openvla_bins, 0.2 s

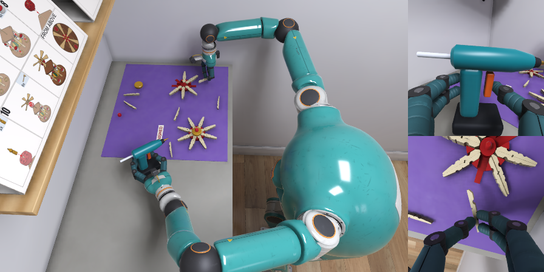R 21 -269 1423, 0 56 83, -32 -78 53, 1, tips 0 -9 146, 12 9 147, -12 10 146. L -209 81 1103, -52 -65 56, 85 -42 30, 46, tips 0 32 146, 12 -31 147, -12 -31 147. Base. Camera 1067, -1 -57 -82

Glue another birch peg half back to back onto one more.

122 138 93 128 141 146 1 128 128 128 128 128 128 128 128 128 128 128 128 128 128 128 63 128 128 128 128 128 128 128 128 128 128 128 128
